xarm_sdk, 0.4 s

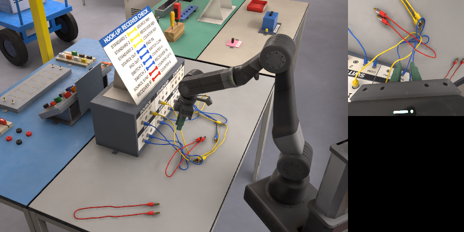R 450 291 160, 9 24 -97, -94 35 0, 23. Camera -656 863 1136, 72 -36 -60, -44 -90 0
arm.set_servo_cartesian([449.8, 291.3, 159.6, -179.8, 14.9, -110.2])
arm.set_gripper_position(181)

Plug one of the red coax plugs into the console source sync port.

arm.set_servo_cartesian([407.2, 209.6, 101.9, -180.2, 5.0, -88.1])
arm.set_gripper_position(167)
